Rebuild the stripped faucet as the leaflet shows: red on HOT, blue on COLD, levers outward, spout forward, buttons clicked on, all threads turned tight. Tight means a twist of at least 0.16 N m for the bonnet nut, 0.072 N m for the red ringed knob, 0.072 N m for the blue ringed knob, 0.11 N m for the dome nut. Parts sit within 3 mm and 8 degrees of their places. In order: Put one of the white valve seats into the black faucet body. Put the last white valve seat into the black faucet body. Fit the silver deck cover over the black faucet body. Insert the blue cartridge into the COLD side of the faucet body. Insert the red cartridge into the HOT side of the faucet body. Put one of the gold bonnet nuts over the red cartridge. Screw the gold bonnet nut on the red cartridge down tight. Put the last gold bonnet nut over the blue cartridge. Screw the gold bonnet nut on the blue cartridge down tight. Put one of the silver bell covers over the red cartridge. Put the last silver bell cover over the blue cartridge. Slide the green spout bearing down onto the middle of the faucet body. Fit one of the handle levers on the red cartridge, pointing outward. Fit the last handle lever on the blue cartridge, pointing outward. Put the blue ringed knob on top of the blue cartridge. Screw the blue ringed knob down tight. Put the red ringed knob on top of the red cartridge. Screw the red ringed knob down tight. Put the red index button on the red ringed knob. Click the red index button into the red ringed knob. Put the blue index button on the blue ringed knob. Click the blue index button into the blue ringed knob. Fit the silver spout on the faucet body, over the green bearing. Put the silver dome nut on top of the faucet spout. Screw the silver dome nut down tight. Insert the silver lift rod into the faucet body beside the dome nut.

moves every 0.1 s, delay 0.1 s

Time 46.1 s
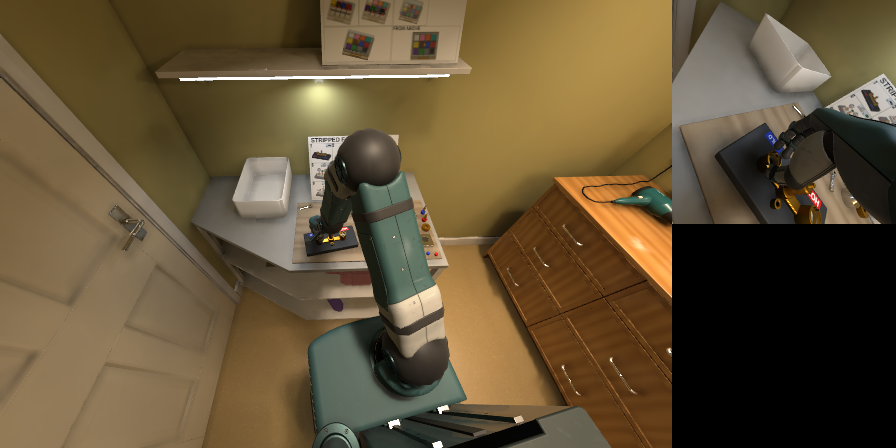C552 R484687379504600500455502589026t515525624i524567625m506565624e513554320 E488552

Rm500499500
Rm500497500
hold
hold
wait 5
R507496503t500490500i500511500m500511500
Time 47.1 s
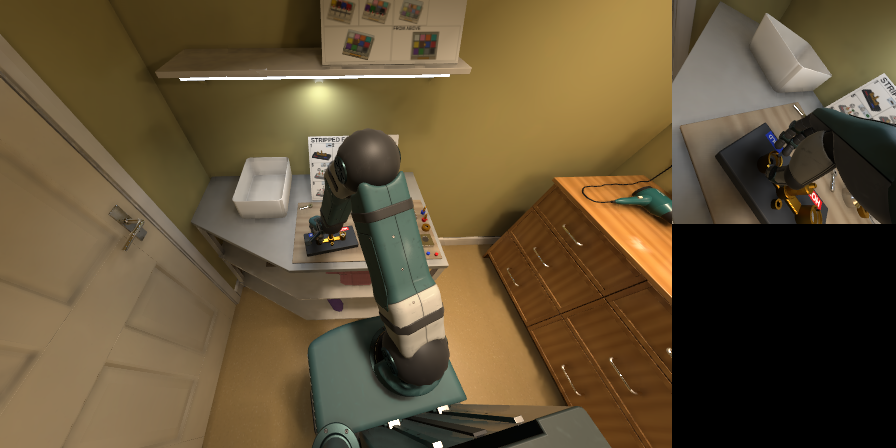C552 R484687379504600500455502589027t515526624i524567625m506568626e513554320 E488552

R516493507501502499500t500478500i500523500m500523500
R529493512502503498500t500478500i500522500m500522500
R540495516503504497500
R547497517503505496500
R551499516502506496500
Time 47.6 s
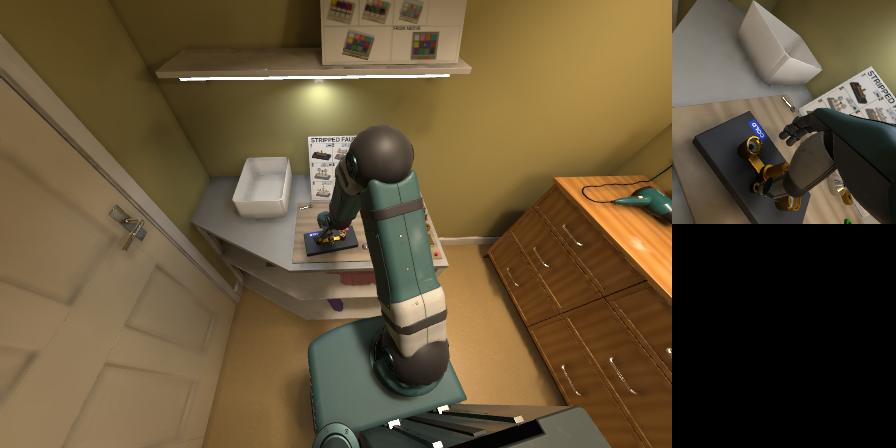C552 R497684385508600503460500592073t515503625i524591625m506591626e521553321 E488552

R553499514502506496500
R553498512502506496500
R553498509502506495500
R554498507502505495500
R555498504502505495500
